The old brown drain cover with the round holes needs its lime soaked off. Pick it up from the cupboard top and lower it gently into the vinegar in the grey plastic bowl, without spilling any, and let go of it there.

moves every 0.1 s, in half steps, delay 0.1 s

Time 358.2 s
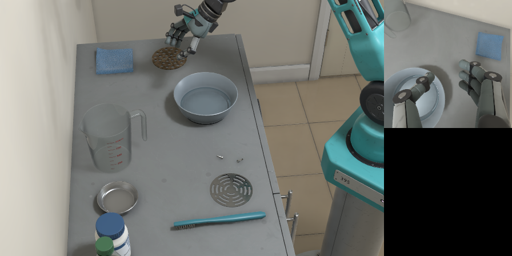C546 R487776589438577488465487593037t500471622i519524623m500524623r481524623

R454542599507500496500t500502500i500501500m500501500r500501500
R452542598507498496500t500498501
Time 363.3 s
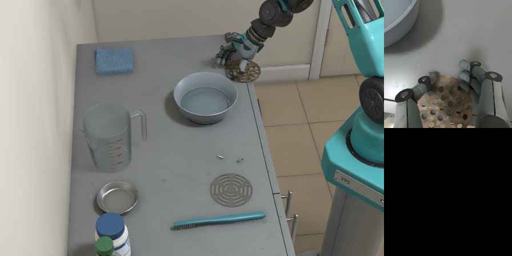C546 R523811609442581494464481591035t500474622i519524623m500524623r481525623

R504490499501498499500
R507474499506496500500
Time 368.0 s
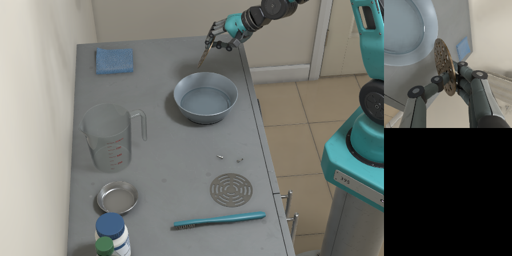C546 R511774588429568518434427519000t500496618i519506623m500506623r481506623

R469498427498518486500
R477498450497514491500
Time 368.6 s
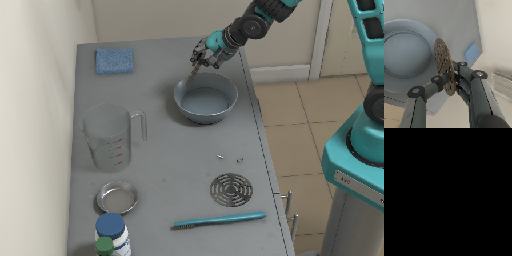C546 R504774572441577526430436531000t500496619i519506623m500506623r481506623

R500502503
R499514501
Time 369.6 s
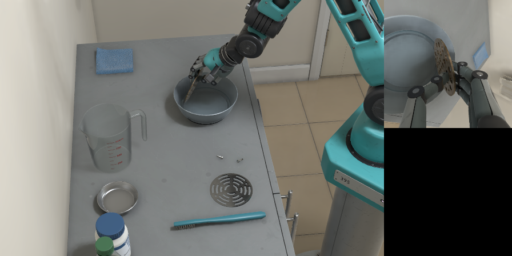C546 R502789572441577525430436531000t500496619i519506622m500506622r481506623

R507522496t500499500i500501500m500501500r500501500
R513518493497500491500
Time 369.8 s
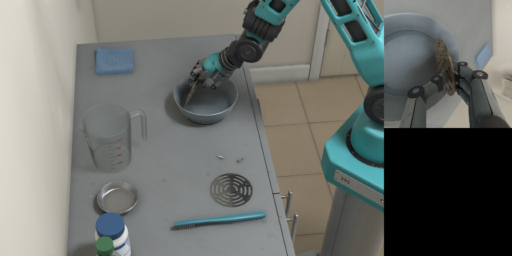C546 R502792572441577525430436531000t500495619i519506623m500506623r481506623

R520516492493500484500t500499500m500501500r500501500
R520516492491500481500t500499500i500500499
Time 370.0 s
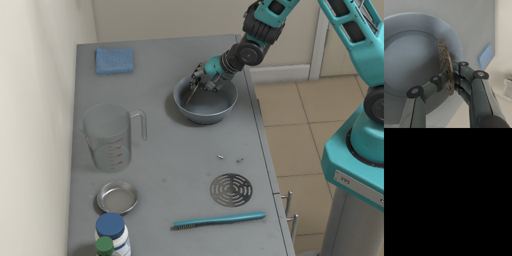C546 R503795572443578525428437531000t500494619i519508623m500508623r481508623

R520518492491500481500t500497500i500503499m500503499r500503499
R516520493492500483500t500492501i500508500m500507500r500509499
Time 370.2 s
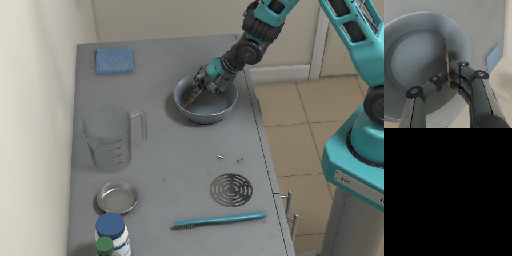C546 R506796571448582522424443533000t500493619i519508623m500508623r481508623

R513518493495500486500t500485501i500512500m500511500r500512499
R510514496496500490500t500479502i500513501m500513501r500513501
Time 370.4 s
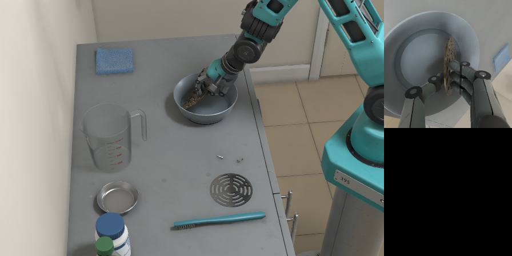C546 R508798570453586520421449534005t500491619i519510622m500510622r481510623

R504508499t500476501i500513501m500513501r500512501
R500506500t500475499i500512500m500513500r500512500
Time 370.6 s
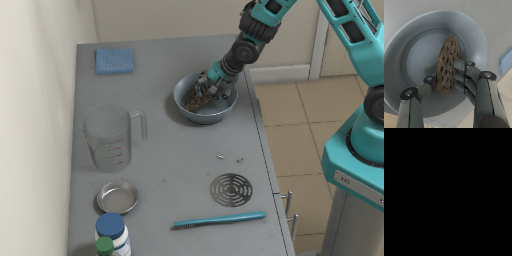C546 R509800569457588519419453535021t500481621i519518623m500517623r481518623

R497506500t500476497i500512500m500513500r500512500
R499506501t500477496i500512500m500513500r500512500
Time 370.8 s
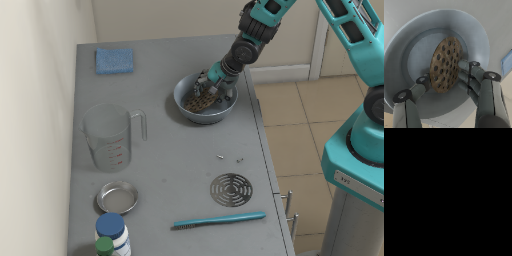C546 R509801569457588518419453535042t500468621i519525623m500525623r481525623

R497504503t500479496i500513500m500512500r500512500
R496504501t500481496i500513500m500512500r500513500
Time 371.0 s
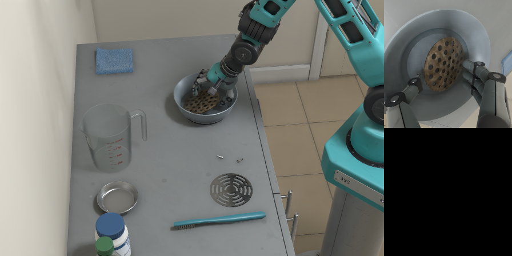C546 R509801569457588518419453535062t500455620i519532623m500532623r481532623

R496506501t500490500i500513500m500512500r500513500
R496506501t500499503i500512500m500512500r500513500
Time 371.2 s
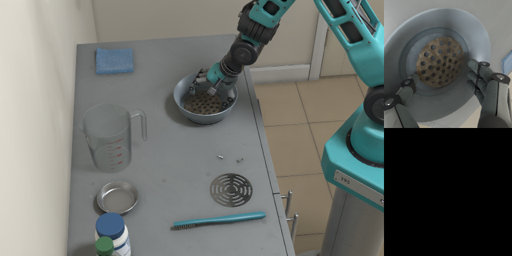C546 R508802570457588518419453535080t500444618i519539623m500539624r481539623

R494504503t500502505i500512500m500512500r500512500
R494504503t500501504i500511499m500512499r500512499
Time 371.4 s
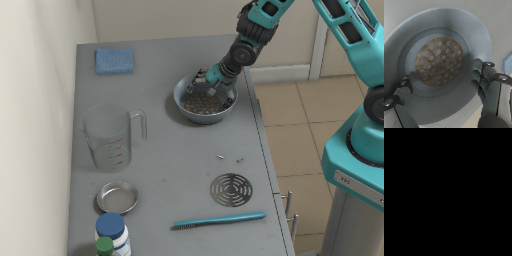C546 R508802570457588518419453535092t500439618i519546624m500546624r481546624

Rt500496503i500511500m500511500r500511500
R499502501t500495501i500509500m500510500r500509500
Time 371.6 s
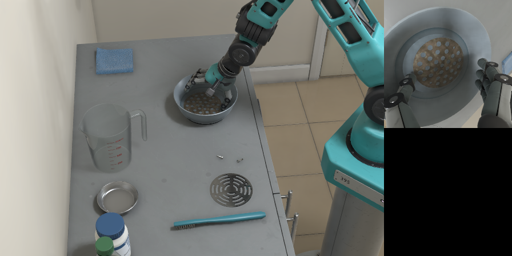C546 R507803570457588518419453535097t500441621i519553623m500553624r481554624

Ri500506500m500506500
Rr500502500
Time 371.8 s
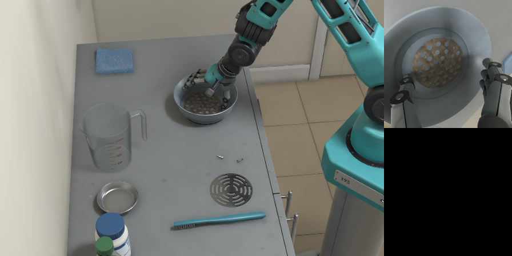C546 R507803570457588518419453535106t500437622i519560623m500561623r481561623

hold
R501498499
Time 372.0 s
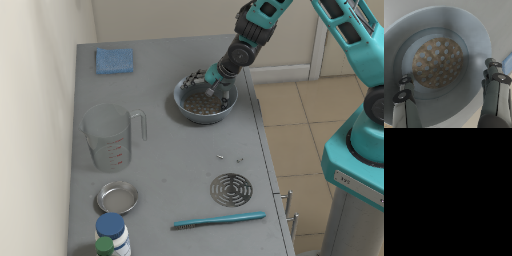C546 R507803570457588518419453535106t500436622i519563623m500563623r481563623

R503484497
R506466497
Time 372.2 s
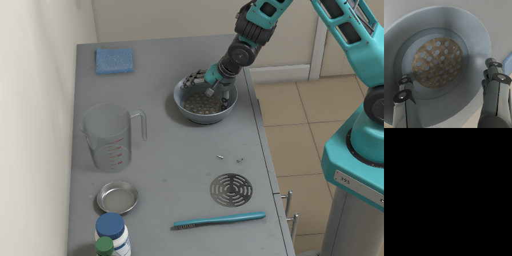C546 R507803570457588518419453535106t500436622i519563623m500563623r481563623

R509450497501500501500
R511440495
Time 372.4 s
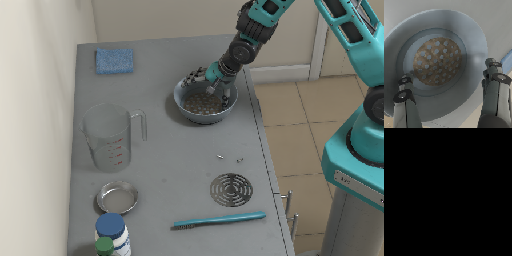C546 R507800570457588518419453535106t500436622i519563623m500563623r481563623

R517426492503500506500
R523416489504500510500
